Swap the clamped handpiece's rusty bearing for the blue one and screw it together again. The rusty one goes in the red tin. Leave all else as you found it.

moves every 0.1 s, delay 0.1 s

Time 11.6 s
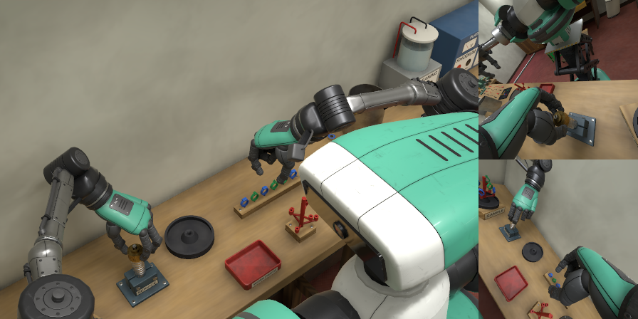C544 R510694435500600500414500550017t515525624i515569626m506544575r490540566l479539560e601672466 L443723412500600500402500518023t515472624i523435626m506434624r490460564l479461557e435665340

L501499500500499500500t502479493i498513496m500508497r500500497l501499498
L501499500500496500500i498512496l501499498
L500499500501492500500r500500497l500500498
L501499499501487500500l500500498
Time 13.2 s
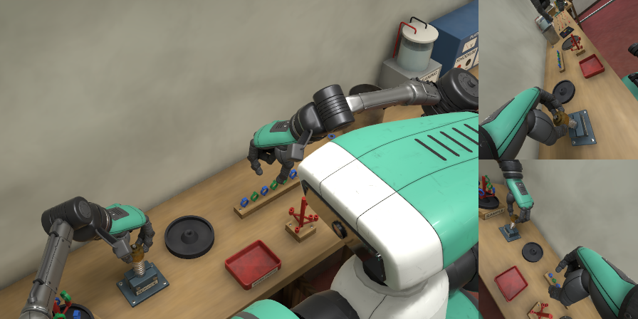C544 R510694436500600500414500550017t515525624i515569626m506544575r490540566l479539560e601672466 L443723412500600501441501419021t515472624i524436625m505436624r490457556l478458551e435666311

L501500499499461500500t506472490i497515495m501510496
L501500498500454500500t505474490i497514495m501509496
L500500499500456500500t505475491
L500500499499457500500t505476491e503494496
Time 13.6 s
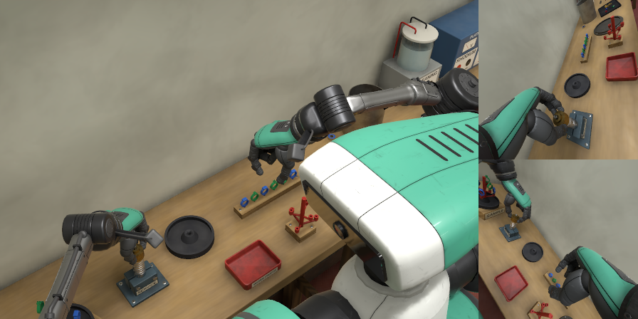C544 R510694435500600500414500550017t515525624i515569626m506544575r490540566l479539560e601672466 L443723412500600501490501401022t515472624i523435625m506435624r489457556l478458551e437665305

L500500499499457501500t505476492m500509496
L500501498499456501500
L500501498499453501500
L500501498498449501500t504478492i498515495
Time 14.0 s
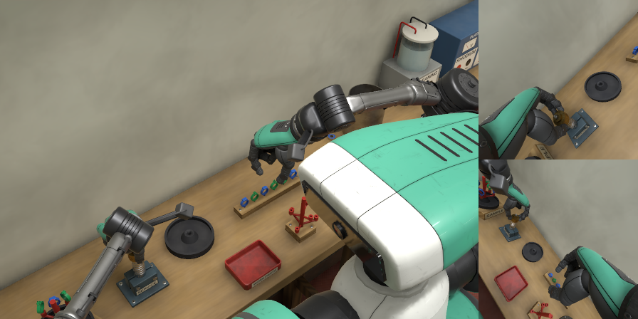C544 R510694435500600500414500550017t515525624i515569626m506544575r490540566l479539560e601672466 L443723412501600501551501414022t516471624i523434625m506434624r489457556l478458551e438661306

L499501498498448501500t503478493
L499500497498448501500e507473553
L499500497498448501500t501478493m500509497
L499500498499448501500e504497551
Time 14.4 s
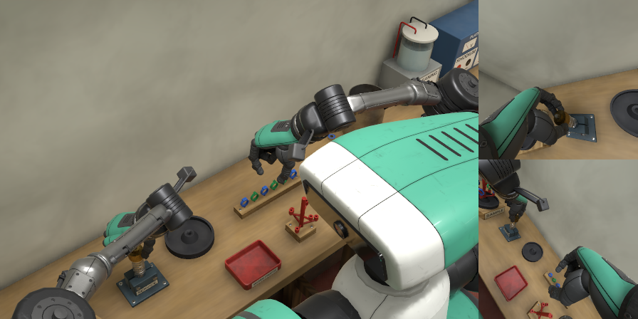C544 R510694436500600500414500550017t515525624i515569626m506544575r490540566l479539560e601672466 L443722412500600501596500472022t518472624i524434626m506435624r489457556l478458551e440648324

L499500498499448501500e502508547
L499500498499448500500
L499500498499448500500
L499499498499453500500t499476492i498514496m500506498e502514529
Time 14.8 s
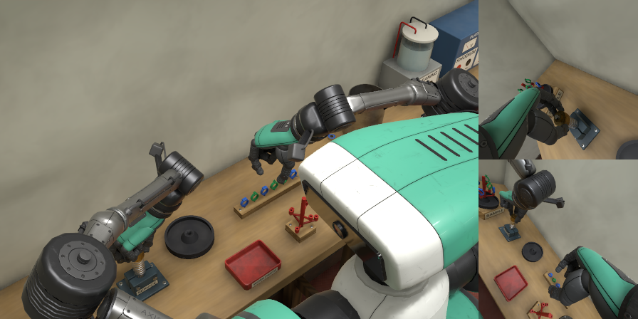C544 R510694436500600500414500550017t515525624i515569626m506544575r490540566l479539560e601672466 L444723412500600501589500545022t518473624i524435625m506436624r489457556l478458551e443647344

L499499498499471500500
hold
hold
hold
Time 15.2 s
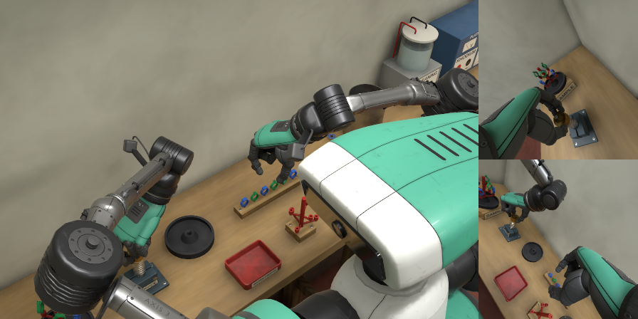C544 R510694436500600500414500550017t515525624i515569626m506544575r490540566l479539560e601672466 L444723412500600500568500573022t515473624i524436625m506436624r489457556l478458551e443651352

L500500498t501483495i498509497m500505498
L500500499t500495499i499503499m500501499e498504500
L500499500t500501500i500499500m500499500e497506500
L500499501500504500500t500502500i500499500m500499500e497505499
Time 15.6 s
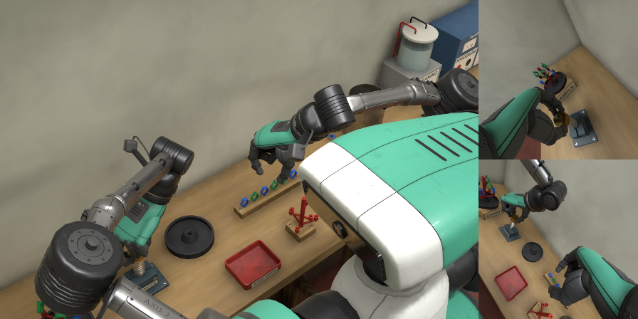C544 R510694435500600500414500550017t515525624i515569626m506544575r490540566l479539560e601672466 L444723412500600500568500573024t515474624i524435625m506435624r489457556l478458551e443652352

L500500500500523500500t500502500i500498500m500498500
L501500500500544500500t500502500i500498500m500498500
L501500499500554500500t500503500i500497500m500496500
L501499499500556500500t500503500m500497500e489503455
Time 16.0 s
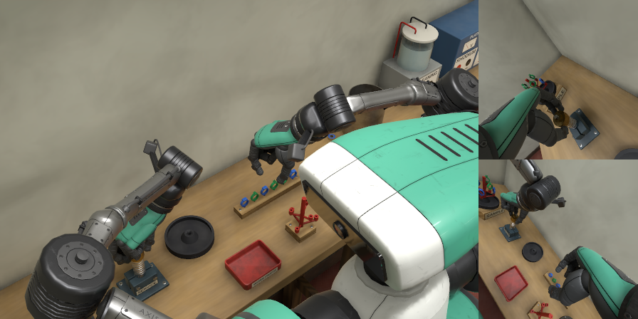C544 R510694435500600500414500550017t515525624i515569626m506544575r490540566l479539560e601672466 L444723412500600500592500538029t515476624i525432626m506432624r489457556l478458551e441651347

L501500499500556499500t500502500i500497500r500501501l500501501
L501500500500556499500t499500500r501503503
L501500500500556500500t500499500i499499500r500502506l501502505
L501499500501556500500m500500501l500500504e496531443
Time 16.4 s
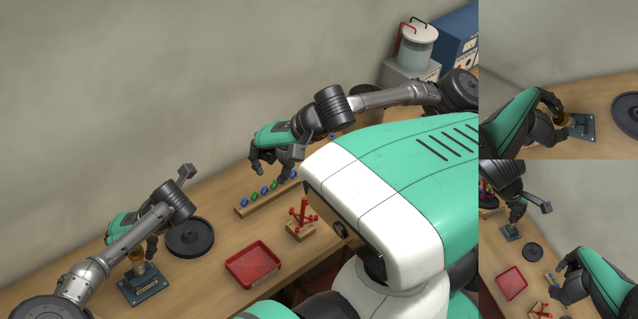C544 R510694435500600500414500550017t515525624i515569626m506544575r490540566l479539560e601672466 L444723412500600499591500458034t515478624i524429626m506430624r490460558l478459552e437654326

L501499499501554499500l500500503
L500499499501551499500r500500502l500500502
L499499500501548499500l501501502
L499500500501545499500
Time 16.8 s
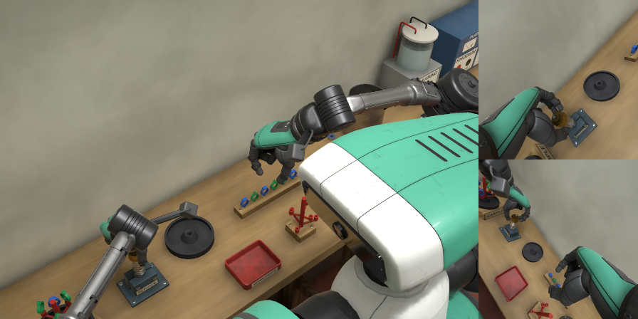C544 R510694435500600500414500550017t515525624i515569626m506544575r490540566l479539560e601672466 L444722412499600499535500406034t515478624i524429626m506429626r490460563l478460556e437666307

L499499500501544499500m500501499
L498499500500545499500r500500501l500500501e496505508
L498499501500545500500r500500502l500500502
L499501500500548499500
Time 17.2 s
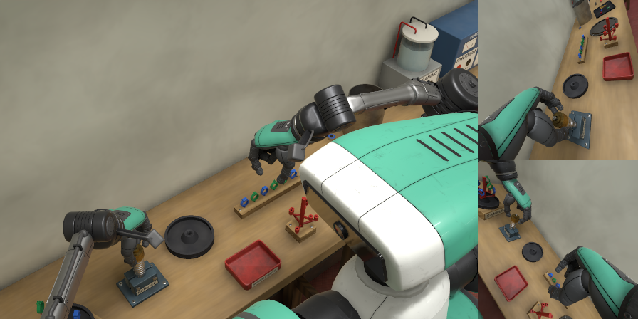C544 R510694435500600500414500550017t515525624i515569626m506544575r490540566l479539560e601672466 L444722412500600499470499405033t515478624i524429626m506430625r490460564l478461558e436669305

L499500500500553499500m500499501r500500502e494490537
L499499501500556500500
L499499501500557500500
L499500501500557500500
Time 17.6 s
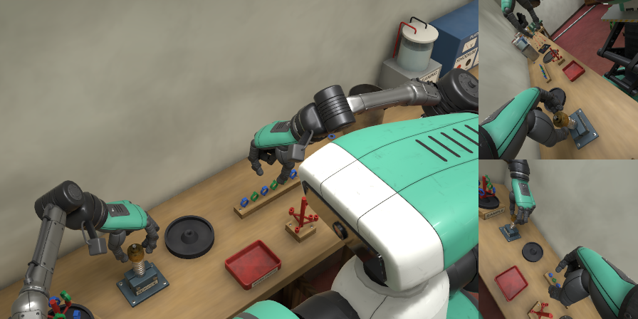C544 R510694435500600500414500550017t515525624i515569626m506544575r490540566l479539560e601672466 L443723412500600500412500453034t515478624i524429626m506429626r490460566l478461559e434666319

L499500500500556500500t500499500i500502500m500502500
L500499500500540500500t500495500i500506500m500506500
L500499500499518500500t500495500
Lt500495500i500506500m500506500
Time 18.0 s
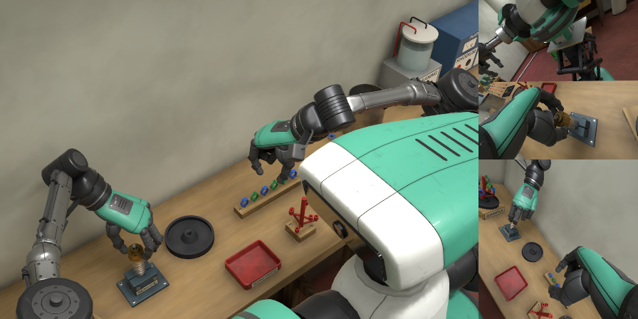C544 R510694436500600500414500550017t515525624i515569626m506544575r490540566l479539560e601672466 L443722412501600501401501517028t515475625i524433626m506433626r490460566l478461559e435665339

L500500499500499501500t500501500i500501500m500506500
L500500499500483501500t500497499i500503499m500502499
L500500499500462501500t501487497i499507498m500505497r500500498l501500499e497496466
L500500499500448500500t502478494i499510497m500508496r500500497l501500497
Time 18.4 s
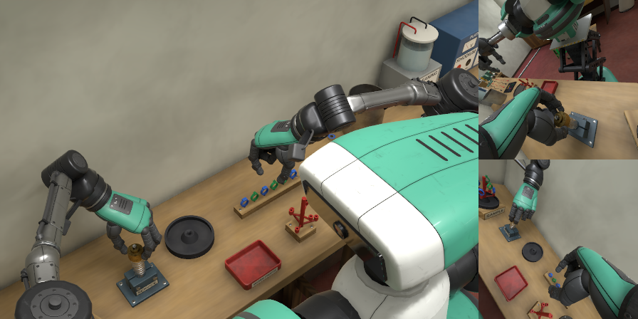C544 R510694436500600500414500550017t515525624i515569626m506544575r490540566l479539560e601672466 L443722412500600500400500502025t515475625i524435626m506435626r490460566l478461559e435665338

L500500498500443499500t503475492i498512496m500510495
L501500498500442499500r500500497l501500497
L502500499501443500500t505477493m499512496r500500497
L502499499501447500500i498512496l501499498
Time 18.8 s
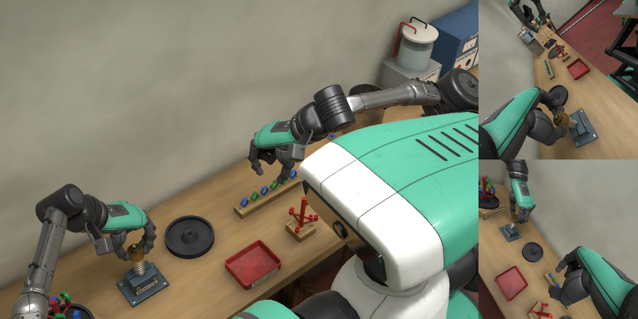C544 R510694435500600500414500550017t515525624i515569626m506544575r490540566l479539560e601672466 L443723412500600499430499428022t513473624i524435625m506435625r490460562l479461556e434664318

L503499499501452500500t506477493m499512496r500500497l500500498
L503500499500455500500e506500480
L503500499500457500500m500512495r500499497l500500498
L503500499500458500500
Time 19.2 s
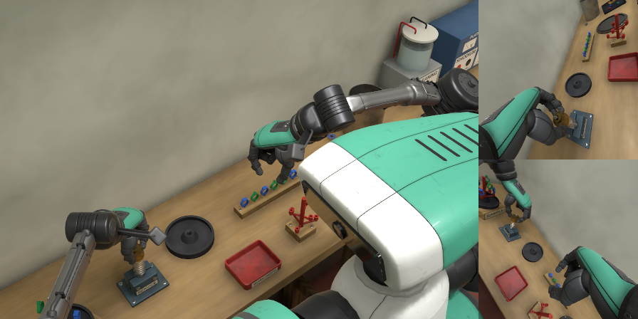C544 R510694435500600500414500550017t515525624i515569626m506544575r490540566l479539560e601672466 L443722412500600500493500400022t513473624i524435625m505435626r490460559l479461554e437664305

L503500499500457500500
L503500499500454500500t506477493r500499499l500499499e500484517
L503500499500452500500
L502500499500449500500
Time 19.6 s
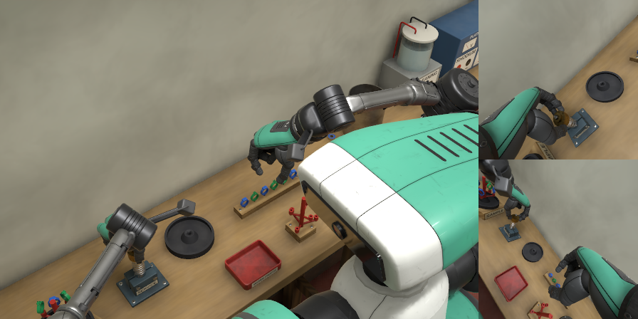C544 R510694435500600500414500550017t515525624i515569626m506544575r490540566l479539560e601672466 L443722412500600500554500416022t514472624i524435625m505435626r490459557l479460552e438659307

L502500500500445501500t505478493i498514496r500499499l500499499e506467553
L502500500499443501500
L501500501499443501500e509484560
L500500501500443501500e507498555
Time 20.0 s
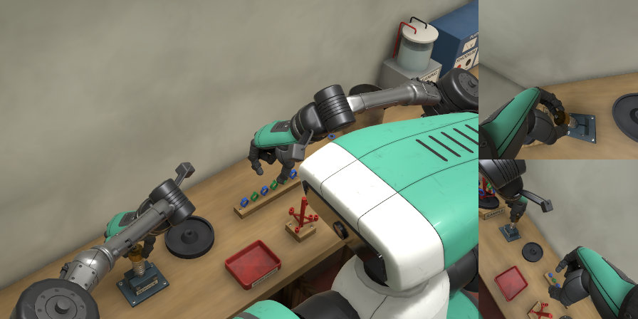C544 R510694435500600500414500550017t515525624i515569626m506544575r490540566l479539560e601672466 L443722412500600500598500480022t516472624i525434626m506435625r490458556l478458551e441647327

L500500501500443501500
L500499501500443501500e507508544
L500499501500447500500e499523535
L500499501500466500500e495522518
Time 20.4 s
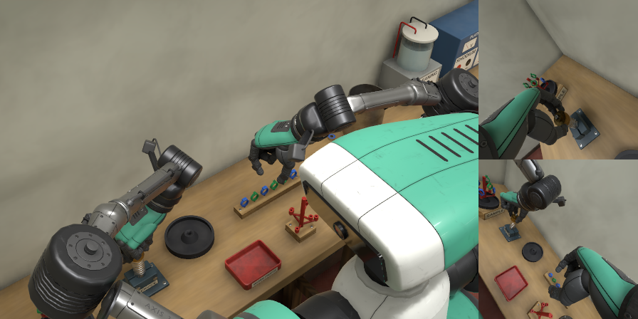C544 R510694435500600500414500550017t515525624i515569626m506544575r490540566l479539560e601672466 L444722412500600500581500558022t516472624i525435626m506436625r490458556l478458551e444647347

hold
hold
L500499501500499500500
hold
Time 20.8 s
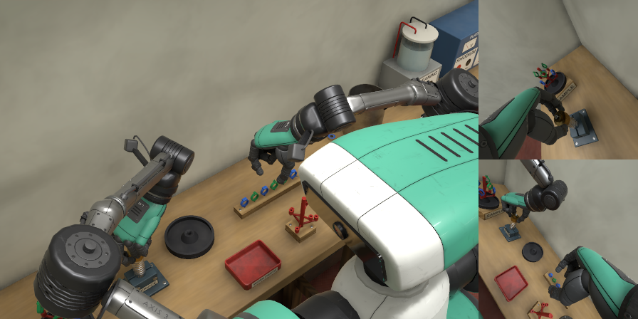C544 R510694435500600500414500550017t515525624i515569626m506544575r490540566l479539560e601672466 L444722412500600500568500573022t516472624i525435626m506436625r490458556l478458551e443653352

hold
Lt502483495i498510497m500509497r500499500
Lt501494499i499503499m500503499
L500499501500501501500t500501500i500499500m500499500r500501500
L500500501500505500500t500501500i500499500m500499500r500501500
L500500500500523500500t500502500i500499500m500499500
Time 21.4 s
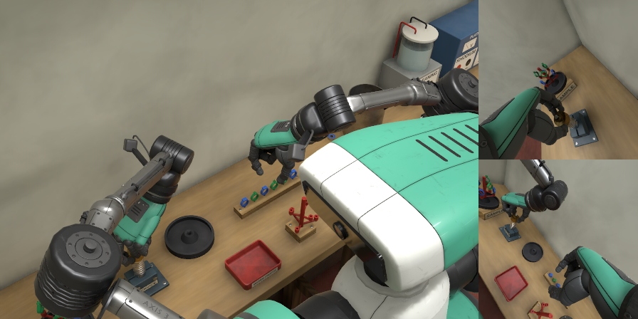C544 R510694435500600500414500550017t515525624i515569626m506544575r490540566l479539560e601672466 L444722412500600500568500573024t516474625i525434626m506435626r490458556l478458551e443653352

L500500500500543500500t500502500i500498500m500498500
L501500499500553500500t500505500i500496500m500495499r500500501l500501501e489500462
L501500499500556499500t500503500r500502503
L501500499500556499500t499501500i499498500r500501506l501502505
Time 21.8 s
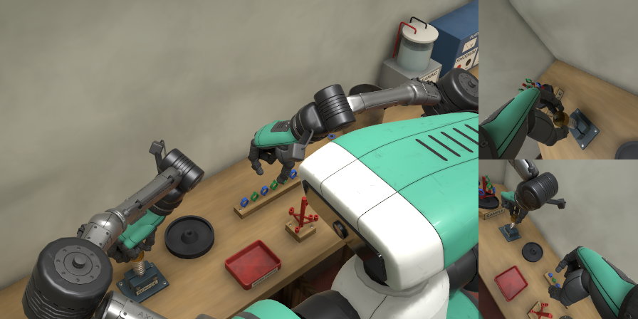C544 R510694435500600500414500550017t515525624i515569626m506544575r490540566l479539560e601672466 L444722412500600500596500529030t516476625i525431626m505431626r490458557l478459551e440651343

L501500499500556500500m501500500l501501504
L502500499501556500500r500500503l501502504
L502499499501556499500r500500502l500500504e496532443
L501499499501554499500r500500502
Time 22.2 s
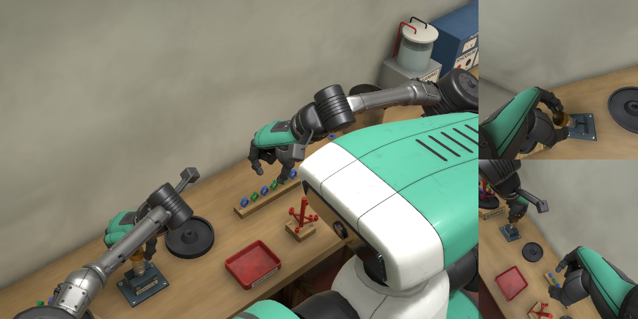C544 R510694435500600500414500550017t515525624i515569626m506544575r490540566l479539560e601672466 L444722412500600499586500449033t515478625i524429626m506429625r491460562l479461556e436657320

L500500499501551500500l500500502
L499500500501548500500r499500502l500500501
L499499501500546499500
L499499500500545499500
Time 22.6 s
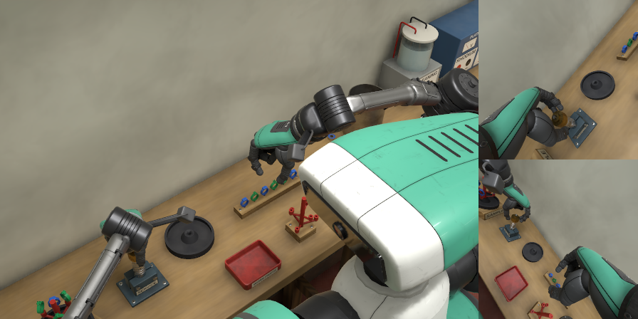C544 R510694435500600500414500550017t515525624i515569626m506544575r490540566l479539560e601672466 L444722412499600500527500404034t515477625i524429626m506429625r490460565l479461559e437668304

L498500500500544499500r500500501
L498500500500545499500e494503516
L499500500500548499500
L499500500500553500500e494491536
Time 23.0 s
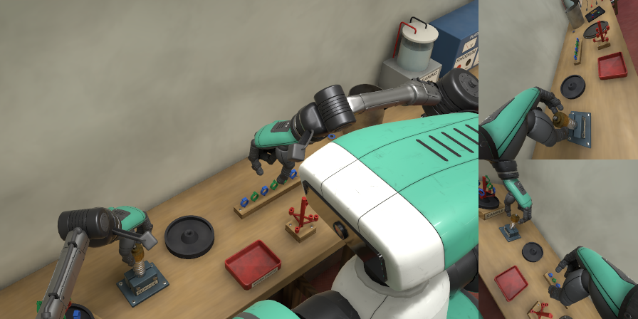C544 R510694435500600500414500550017t515525624i515569626m506544575r490540566l479539560e601672466 L443722412500600499462499407033t515477625i524429626m506429625r490460566l478461559e436669307

L499499501501556500500
L499499501500557500500
L500500501500557500500e502489554
L500500500499556500500t500498500i500503500m500501500
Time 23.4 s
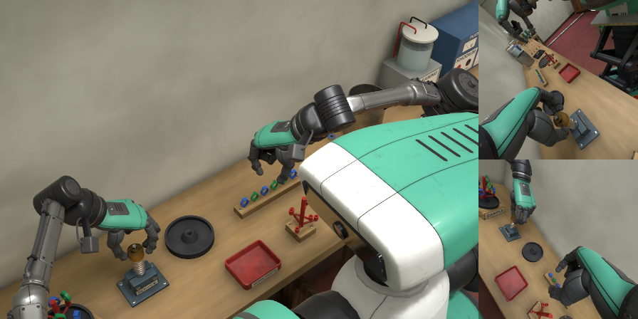C544 R510694435500600500414500550017t515525624i515569626m506544575r490540566l479539560e601672466 L443722412500600500407500462033t515477625i524429626m506429625r490460566l478461559e434666325

L499499500499540500500t500494500i500506500m500505500
L499499500499518500500i500506500
L499500499t500499500i500507500m500505500
L500500499500499501500i500502499m500505500
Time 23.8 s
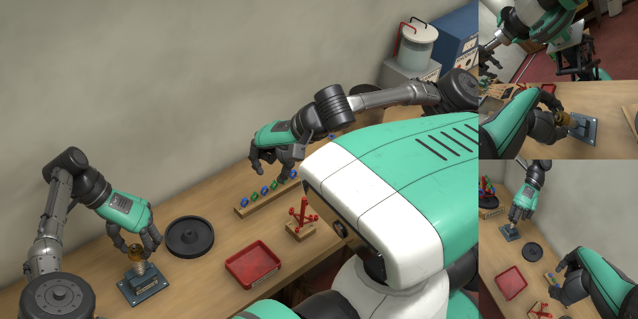C544 R510694436500600500414500550017t515525624i515569626m506544575r490540566l479539560e601672466 L443722412501600500402501518026t515474625i524433626m506433625r490460566l478461559e435664340

L500500499500483501500t500496499i499504499m500501500
L500500499500461501500t501486497i499507498m500504498r500500498l501500499
L500500498500448500500t502477493i498511497m499507496r500500497l501500497
L500500498500444500500t504474492i498513496m499510496
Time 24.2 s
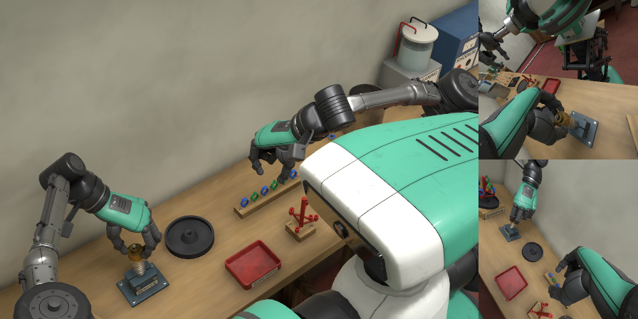C544 R510694436500600500414500550017t515525624i515569626m506544575r490540566l479539560e601672466 L443722412499600500400499492025t514474625i524435626m507435625r490460566l479461559e434663334

L501500499500443500500t505476492r500500497l501500497
L502500499501443500500m500511496r500500497
L502499499501447500500i498513496l501500498
L503499499501453499500r500500497l500500498
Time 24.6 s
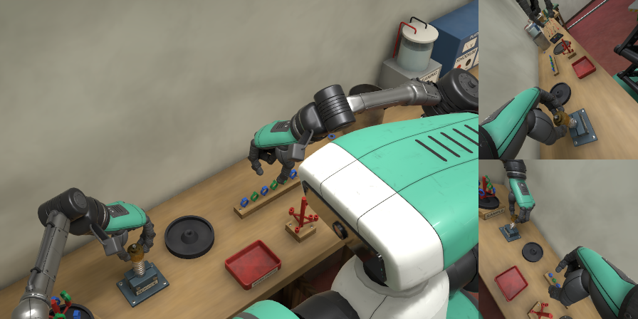C544 R510694435500600500414500550017t515525624i515569626m506544575r490540566l479539560e601672466 L443722412499600499438499421022t514472624i524435626m506435625r490460562l479461556e435664313

L503500499501456500500
L503500499500457500500r500499497l500500498
L503500499500458500500
L503500499500457500500
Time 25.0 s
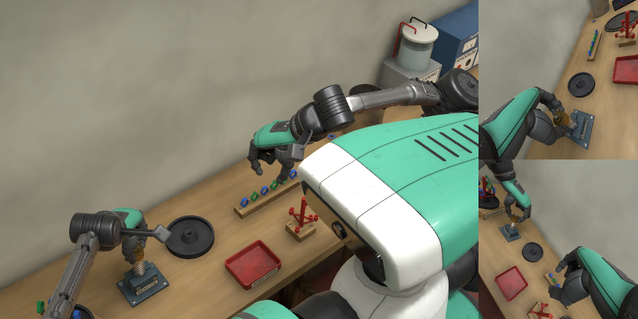C544 R510694435500600500414500550017t515525624i515569626m506544575r490540566l479539560e601672466 L443722412500600500500500400022t513472624i524435626m506434625r490460559l479461553e438662304

L503500499499456501500t506477493r500499499l500499499e500484517
L503500500499454501500e498484527
L502500500499450500500
L502500499499446500500t507478493i497514496m500512495r499499499l500499499
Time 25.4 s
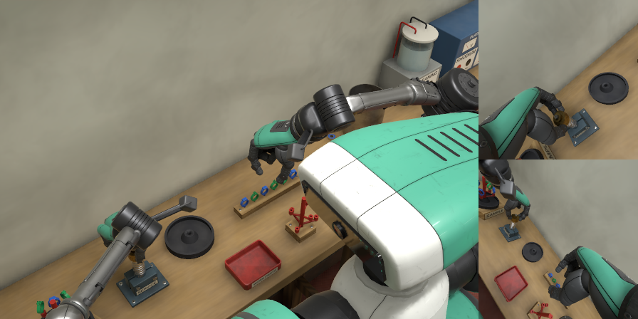C544 R510694435500600500414500550017t515525624i515569626m506544575r490540566l479539560e601672466 L443722412500600500560500420022t513472624i524434626m506434625r490459557l478460552e439655310

L501500500499443501500
L501500500499443502500e507487559
L501500501500443501500e500509554
L500500501500443501500t502478493i498516495m500510496r500499499l500499500
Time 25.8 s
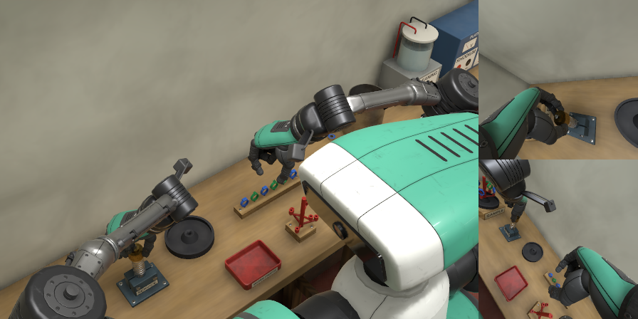C544 R510694435500600500414500550017t515525624i515569626m506544575r490540566l479539560e601672466 L444722412500600500599500488022t517472624i524434626m506435625r490458556l478459551e442644332

L500499501499443500500e507508545
L500499502499446500500e501519536
L500499501499464501500e497520521
hold
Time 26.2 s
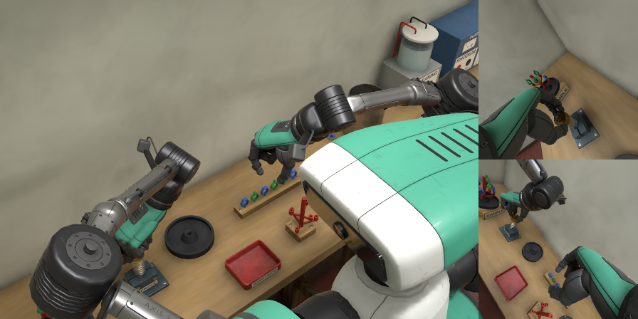C544 R510694435500600500414500550017t515525624i515569626m506544575r490540566l479539560e601672466 L444722412500600500577500564022t516472624i524434626m506435625r490457556l478458551e443650350

L500499500500497500500
hold
Lt502481495i498511497m499508497
Lt501493498i499504499m500503499
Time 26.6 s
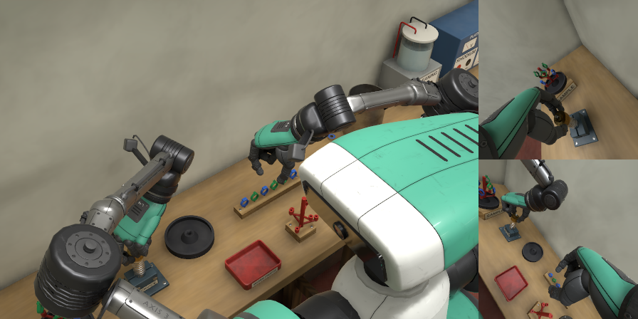C544 R510694435500600500414500550017t515525624i515569626m506544575r490540566l479539560e601672466 L444722412500600500568500574023t516472625i524434626m506435625r490457556l478458551e443653352

Lt500501500i500499500m500499500
L500499500500501500500t500501500i500499500
L500499500500504500500t500501500i500498500m500498500
L500500500500521500500t500502500i500498500m500498500
L500500500500541500500t500504500i500495500m500496500r500500501l500500501
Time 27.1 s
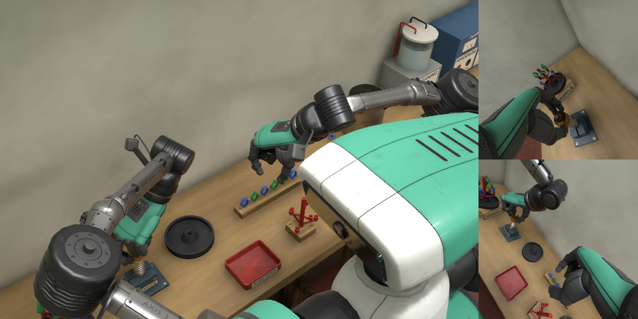C544 R510694435500600500414500550017t515525624i515569626m506544575r490540566l479539560e601672466 L444722412500600500572500569027t515475625i524432626m506433625r490457556l478458551e443652352

L501500499500553500500t500503500i500497500m500495500r500502504l501502503e490499464
L502500498500556500500m500497500r500501504l501503504
L501500498500556500500i499501499m500499500r500502506l501501503
L501500499500556500500m500501500l500500502
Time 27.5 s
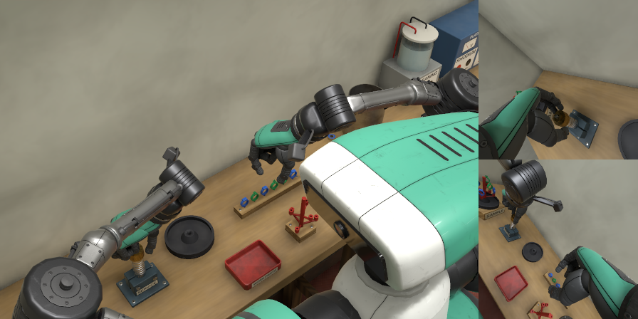C544 R510694435500600500414500550017t515525624i515569626m506544575r490540566l479539560e602672466 L444722412500600500600500500034t515478625i524429626m506428625r490459560l478460554e439652338

L502500500500556499500r500500504l500500502e492525441
L502500499500556499500r500500502
L500500499501554500500r500500502l500500502
L500499500501551500500r500500502
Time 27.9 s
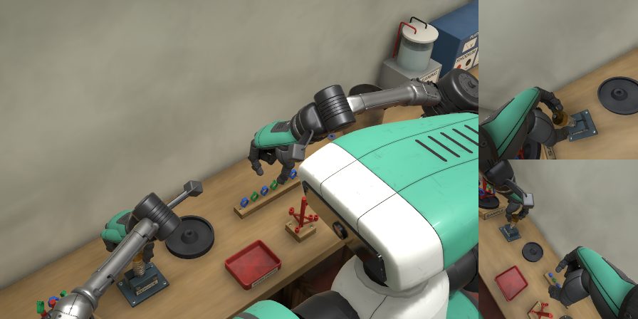C544 R510694435500600500414500550017t515525624i515569626m506544575r490540566l479539560e601672466 L444722412500600499568499427034t515478625i523429625m506428626r490459564l478460557e436660315

L500499500501548499500t500499500r500500502l501500502
L499499500501546499500
L498499500501545499500
L498500500500545499500l500501501e496506507
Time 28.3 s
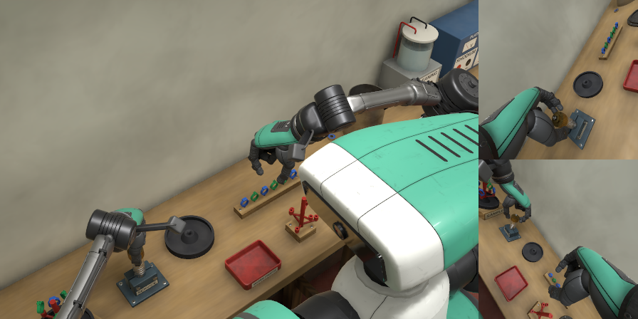C544 R510694435500600500414500550017t515525624i515569626m506544575r490540566l479539560e601672466 L444722412499600500504500400033t515477625i523429625m506429625r490460566l479460559e437668304

L499500500500545499500
L499500500500548499500
L499500501500552500500e494489537
L499500501500556500500
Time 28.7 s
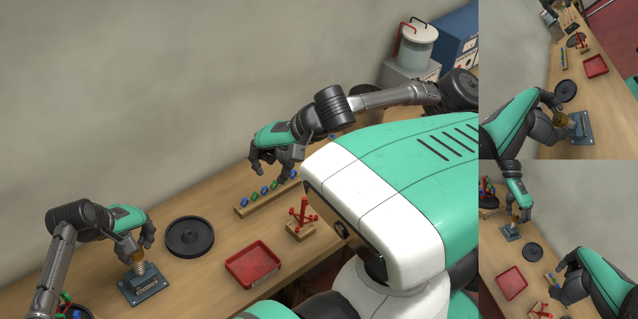C544 R510694435500600500414500550017t515525624i515569626m506544575r490540566l479539560e602672466 L443722411500600500440500420033t515477625i523429625m506429625r490460566l478461559e435669310

L499499501500557500500
L499499501500557499500
L500499500500556500500t500499500m500501500
L500500500500542500500t500495500i500504500m500505500
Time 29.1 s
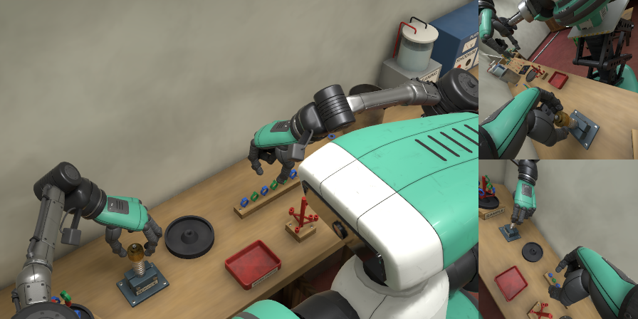C544 R510694435500600500414500550017t515525624i515569626m506544575r490540566l479539560e601672466 L443722412501600501400501491033t515477625i523429625m506429625r490460566l478461560e434665330

L500500500499520500500m500505500
Lt499499500i500504500m500505500
Li500504500m500505500
L500500499500485501500t499498500i501500500m500501500
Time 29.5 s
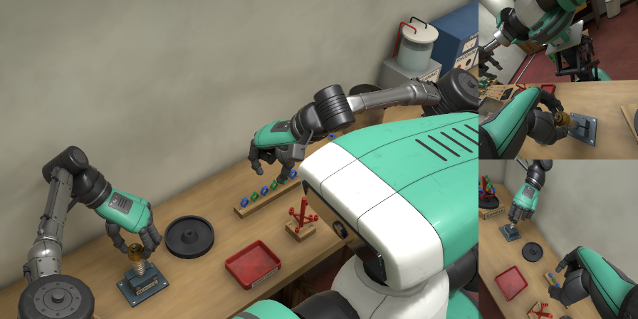C544 R510694435500600500414500550017t515525624i515569626m506544575r490540566l479539560e601672466 L443722412501600500402501518027t515475625i523433625m506434626r490460566l478461560e435665340

L500500499500463501500t501488497i500503499m500504498r500500499l501500499e497496466
L500500499500449500500t502479494i499507498m500507496r500500497l501499497
L501500498500444500500t504475492i498510497m500511495
L502499498500443500500r500500497l501500497
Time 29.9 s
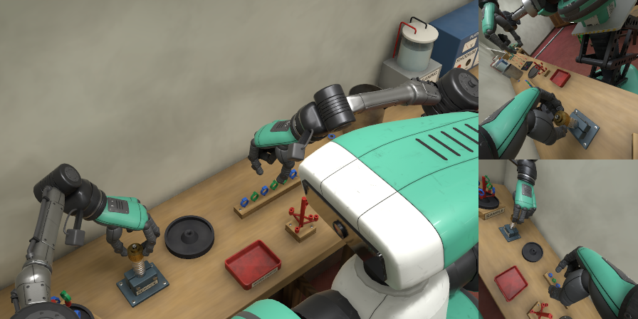C544 R510694435500600500414500550017t515525624i515569626m506544575r490540566l479539560e601672466 L443722412500600500407500464023t513473624i524434625m506435625r490460564l479461557e434664329

L503499498501443500500t506477493i498511497m499512496r500500497l501500498
L503499499501447500500l500500498
L503499499501452500500t507477493r500500497l500500498e507504469
L504499499501455500500
